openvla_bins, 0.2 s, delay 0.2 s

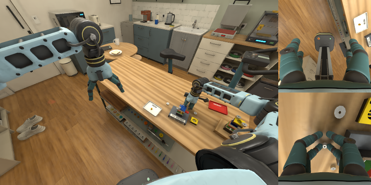R 361 104 716, -1 70 71, -45 63 -63, 7, tips 18 -12 131, 19 11 131, -19 12 131, -19 -12 132. L -143 -7 417, 0 70 71, 94 -25 25, 112, tips 19 66 131, 19 -66 131, -19 -66 131, -19 66 131. Base. Camera 605, 0 -70 -71

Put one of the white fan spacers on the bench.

128 128 128 128 128 128 16 128 128 128 128 128 128 128 128 128 128 128 128 128 128 128 128 128 128 255 128 128 128 128 128 128 128 128 128 128 128 128 128 128 128
